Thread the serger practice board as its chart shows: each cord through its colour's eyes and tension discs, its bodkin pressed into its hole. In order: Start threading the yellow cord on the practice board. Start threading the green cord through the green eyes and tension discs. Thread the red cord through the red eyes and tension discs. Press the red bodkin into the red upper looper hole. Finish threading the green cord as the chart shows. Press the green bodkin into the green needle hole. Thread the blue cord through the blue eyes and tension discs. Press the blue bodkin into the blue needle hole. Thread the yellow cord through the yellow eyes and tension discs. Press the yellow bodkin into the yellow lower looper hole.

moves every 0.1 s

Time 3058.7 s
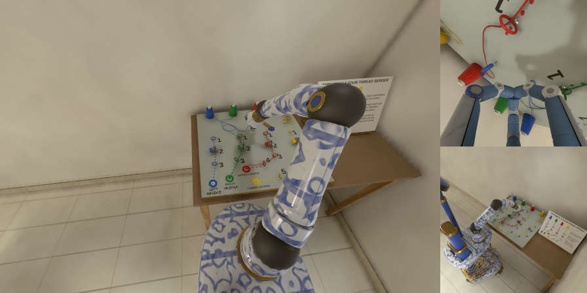C551 R544656410499583555410523464000t500493633i506504634m493504633e557553313 E494551

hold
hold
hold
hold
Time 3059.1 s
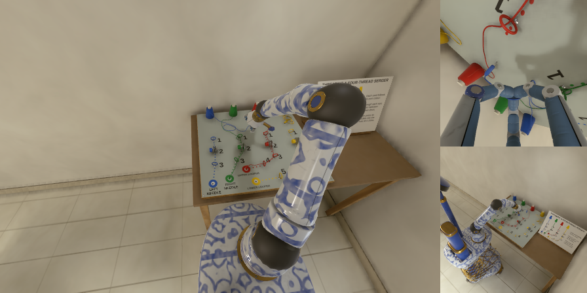C551 R544656410499583555410523464000t500493633i506504634m493504633e557553313 E494551

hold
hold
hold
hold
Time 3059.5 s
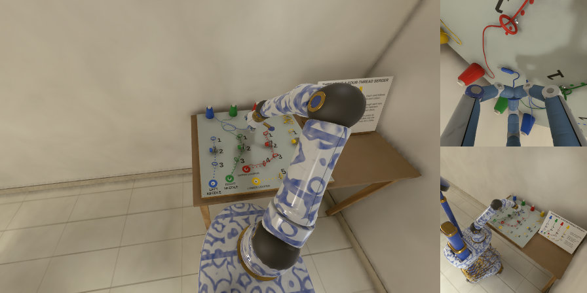C551 R544656410499583555410523464000t500493633i506504634m493503633e557553313 E494551

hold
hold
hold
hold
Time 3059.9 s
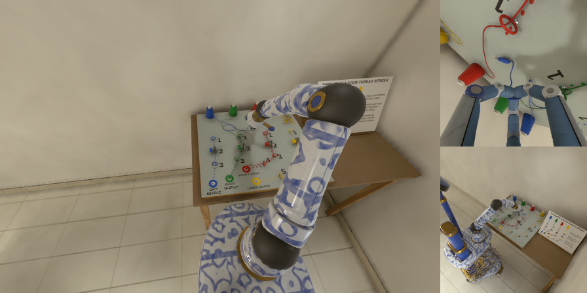C551 R544656410499583555410523464000t500493633i506504634m493503633e557553313 E494551

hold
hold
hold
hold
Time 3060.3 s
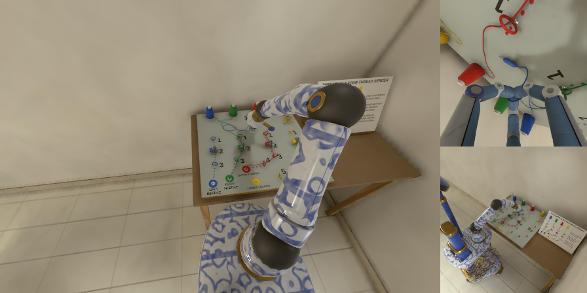C551 R544656410499583555410523464000t500493633i506504634m493503633e557553313 E494551

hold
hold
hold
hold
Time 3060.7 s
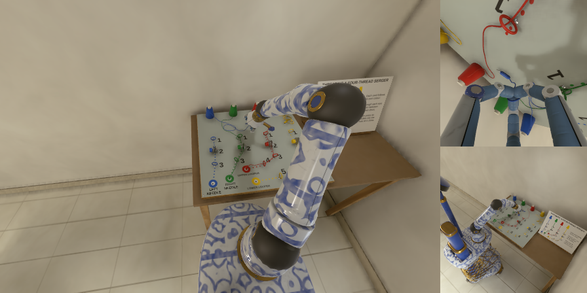C551 R544656410499583555410523464000t500493633i506504634m493503633e557553313 E494551

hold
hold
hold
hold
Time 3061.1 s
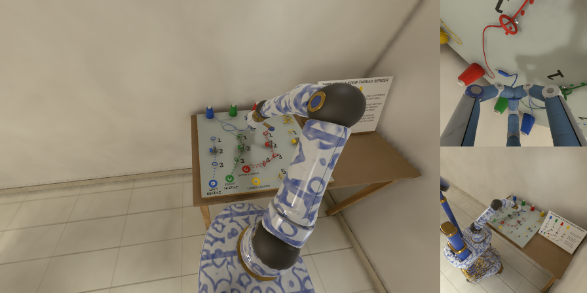C551 R544656410499583555410523464000t500493633i506504634m493503633e557553313 E494551

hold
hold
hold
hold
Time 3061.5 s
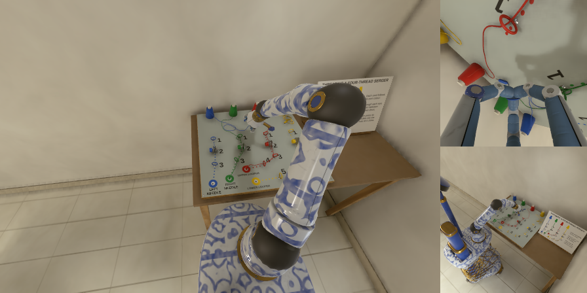C551 R544656410499583555410523464000t500493633i506504634m493504633e557553313 E494551

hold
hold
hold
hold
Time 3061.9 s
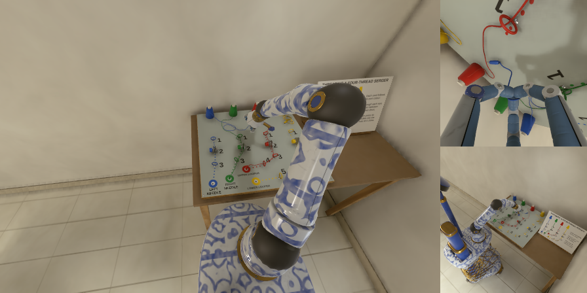C551 R544656410499583555410523464000t500493633i506504634m493503633e557553313 E494551

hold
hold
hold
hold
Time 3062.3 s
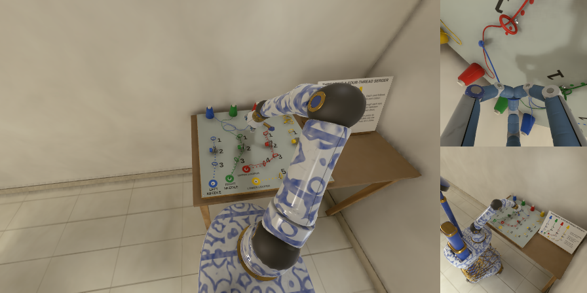C551 R544656410499583555410523464000t500493633i506504634m493503633e557553313 E494551

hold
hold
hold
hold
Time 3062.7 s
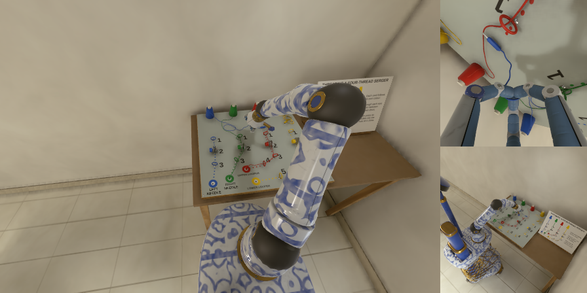C551 R544656410499583555410523464000t500493633i506504634m493503633e557553313 E494551

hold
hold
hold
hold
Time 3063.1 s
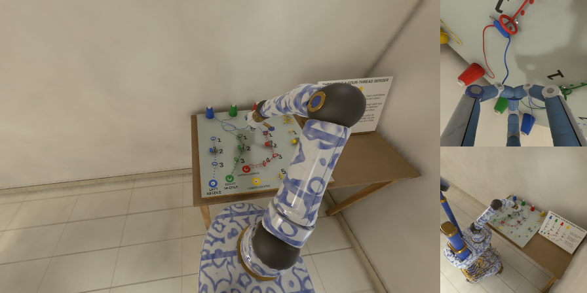C551 R544656410499583555410523464000t500493633i506504634m493503633e557553313 E494551

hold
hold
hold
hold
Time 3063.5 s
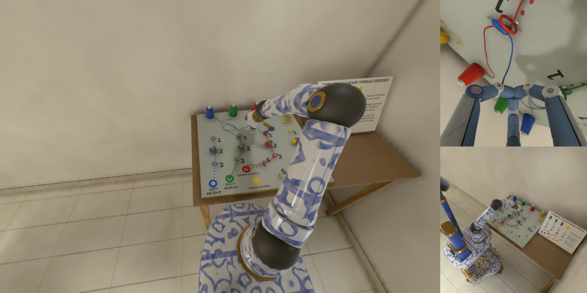C551 R544656410499583555410523464000t500493633i506504634m493503633e557553313 E494551

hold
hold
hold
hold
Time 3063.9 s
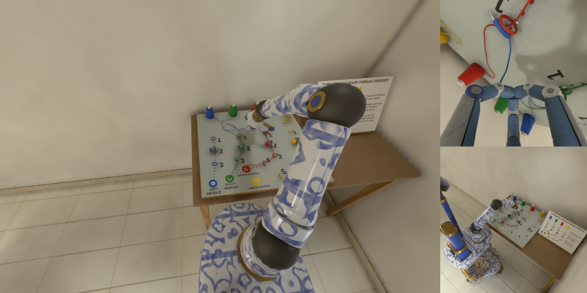C551 R544656410499583555410523464000t500493633i506504634m493503633e557553313 E494551

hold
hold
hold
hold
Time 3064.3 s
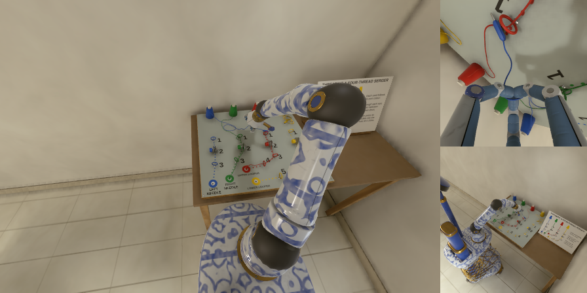C551 R544656410499583555410523464000t500493633i506504634m493503633e557553313 E494551

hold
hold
R496500503497500499500
R491500505494500499500
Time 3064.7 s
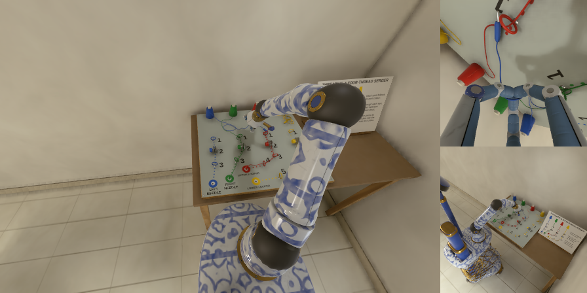C551 R543656411499584554410523463000t500493633i506504634m493503633e558554314 E494551

R487502506492500500500
R486504507491500500500
R486506507490500500500
R486506507490500500500
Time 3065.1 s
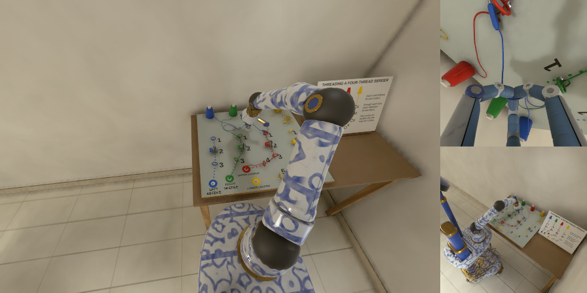C551 R538658413500591542410518461000t500493633i506504634m493503633e560560320 E494551

R486506507490500500500
R486507507491500500500
R486508507491500500500
R486508508491500500500
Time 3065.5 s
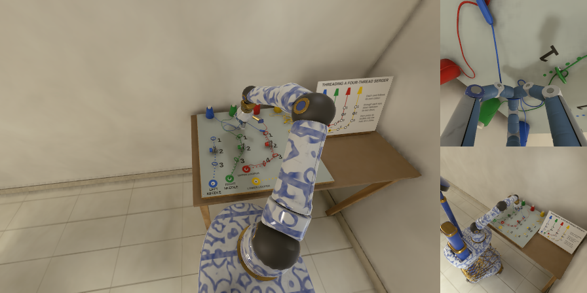C551 R532661416500596529410512459000t500493633i506504634m493503633e557568328 E494551

R486508507491500500500
R487508506492500500500
R490509506493500500500
R493509505495500499500t500503498
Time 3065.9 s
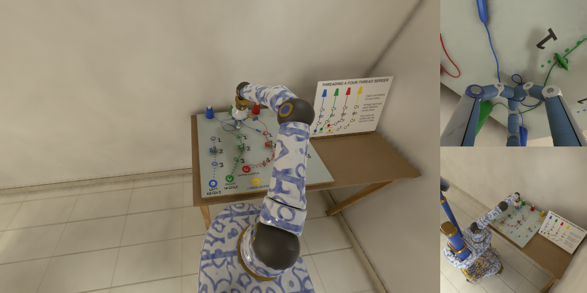C551 R526665418499599516410506458000t500493633i506504634m493503633e552578335 E494551

R496505502t500498499i500499498m499501499
R498501500499500500500t500489500i509505499m491506500
Rt500484501i515508499m486509500
Rt500485499i515508499
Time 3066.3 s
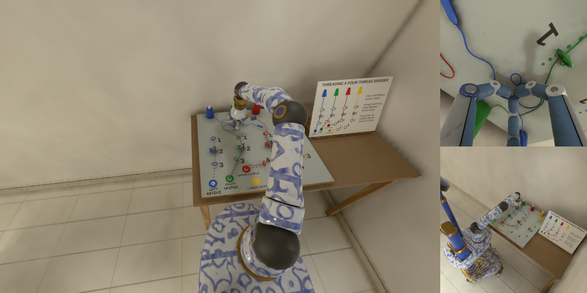C551 R525666419500599513410506457014t500484634i512507633m487508632e550580337 E494551

Rt500491499
hold
hold
hold
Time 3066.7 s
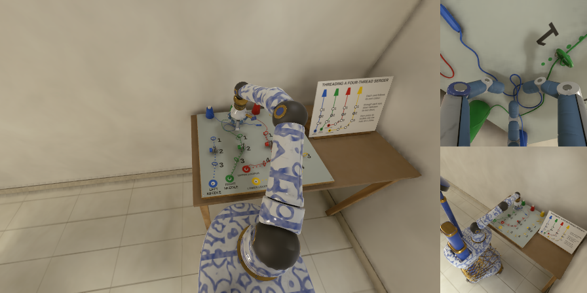C551 R525666419500599513410506457034t500475633i522512632m479512633e550580337 E494551

hold
hold
hold
hold
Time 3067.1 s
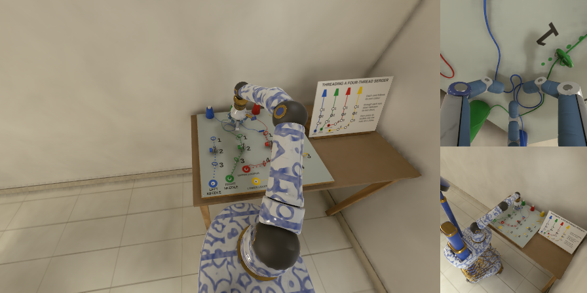C551 R525666419500599513410506457034t500475633i522512632m479512633e551580337 E494551

hold
hold
hold
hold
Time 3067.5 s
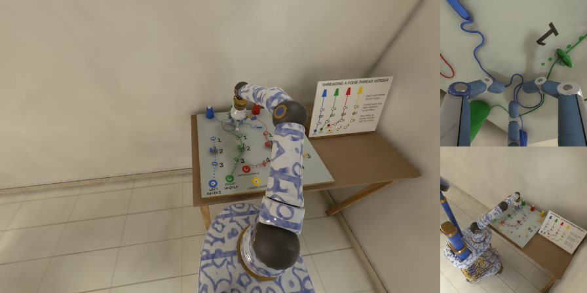C551 R525666419500599513410506457034t500475633i522512632m479512633e551580337 E494551

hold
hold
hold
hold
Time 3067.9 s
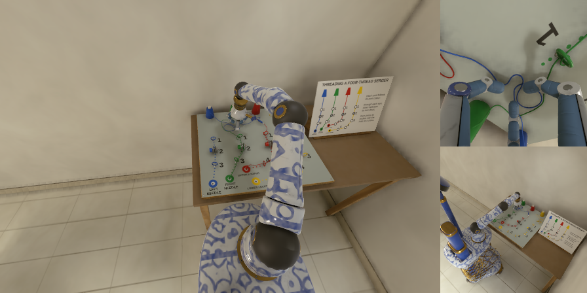C551 R525666419500599513410506457034t500475633i522512632m479512633e551580337 E494551

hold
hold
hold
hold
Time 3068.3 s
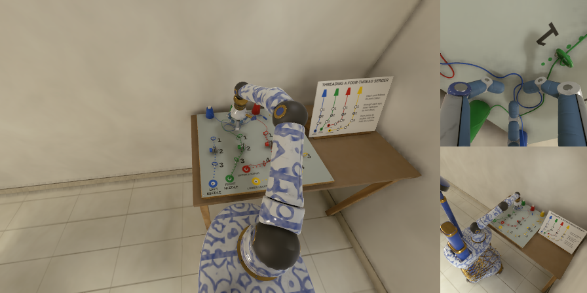C551 R525666419500599513410506457034t500475633i522512632m479512633e551580337 E494551

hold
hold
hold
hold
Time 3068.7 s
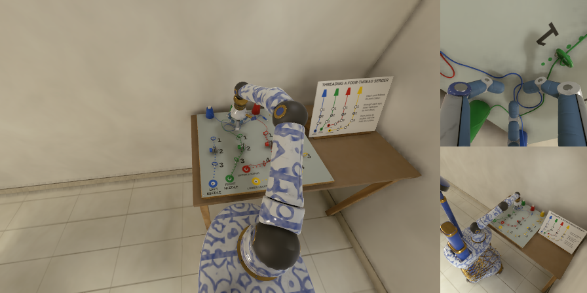C551 R525666419500599513410506457034t500475633i522512632m479512633e551580337 E494551

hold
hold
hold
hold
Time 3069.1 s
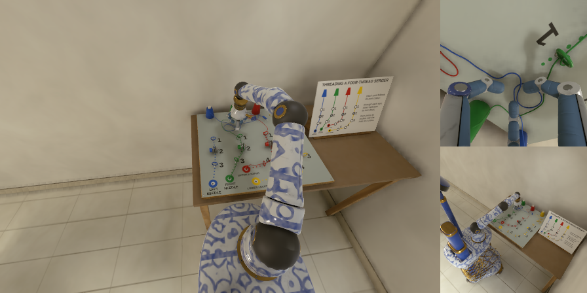C551 R525666419500599513410506457034t500475633i522512632m479512633e551580337 E494551

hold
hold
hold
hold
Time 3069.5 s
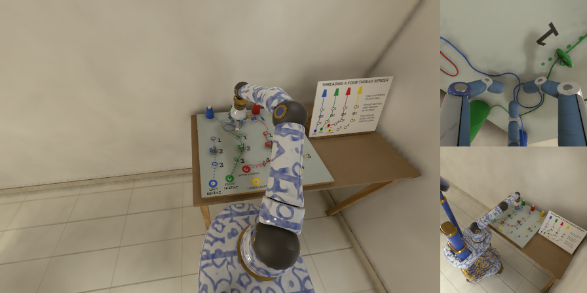C551 R525666419500599513410506457034t500475633i522512632m479512633e551580337 E494551

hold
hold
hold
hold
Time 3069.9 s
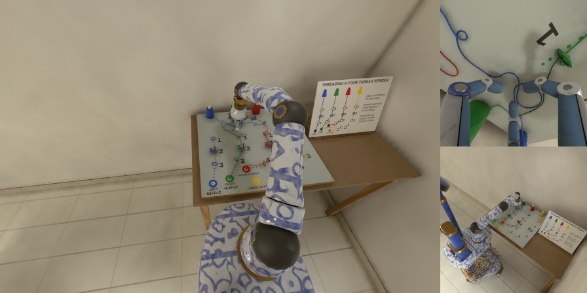C551 R525666419500599513410506457034t500475633i522512632m479512633e551580337 E494551

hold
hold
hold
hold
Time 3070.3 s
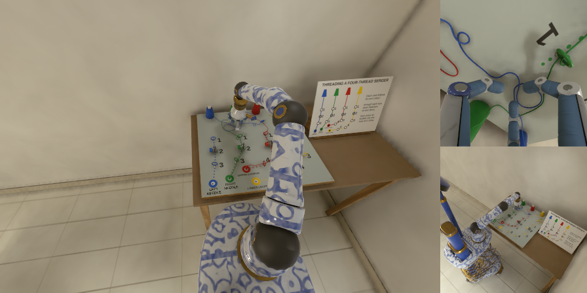C551 R525666419500599513410506457034t500475633i522512632m479512633e551580337 E494551

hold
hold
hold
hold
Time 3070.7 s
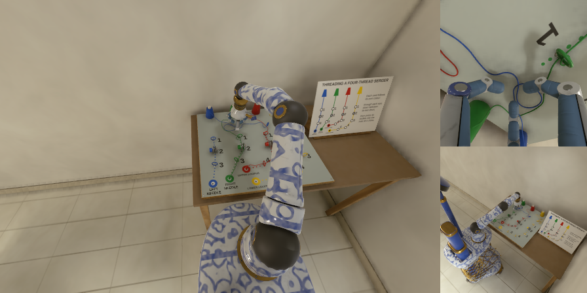C551 R525666419500599513410506457034t500475633i522512632m479512633e551580337 E494551

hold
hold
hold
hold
